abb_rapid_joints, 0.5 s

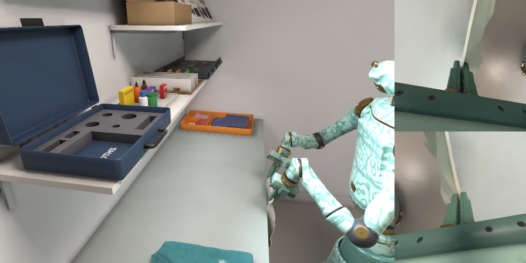R joints 42 27 -46 110 68 -94 -13, 506 -71 877, 39 38 -84, 91 0 42, 4. L joints 38 25 -38 113 69 -113 -9, 504 124 883, 40 -21 -89, -91 1 -41, 3. Torso joints 316. Base. Camera 614 1161 1606, 19 -90 -38, -98 -21 0
T_ROB_R: MoveAbsJ [41.7,26.8,-46.1,109.8,67.6,-93.6,-13.3], vmax, fine, tool0;
T_ROB_R: g_MoveTo 3.6;
T_ROB_L: MoveAbsJ [38.0,25.2,-38.1,113.1,69.3,-112.8,-8.6], vmax, fine, tool0;
T_ROB_L: g_MoveTo 3.0;
Set_torso [316.0];
Set_base [0.0,0.0,0.0];

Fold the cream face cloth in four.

T_ROB_R: MoveAbsJ [46.9,21.0,-44.7,92.1,67.5,-87.1,-25.0], vmax, fine, tool0;
T_ROB_R: g_MoveTo 5.8;
T_ROB_L: MoveAbsJ [44.3,20.5,-38.0,95.7,65.9,-103.4,-20.5], vmax, fine, tool0;
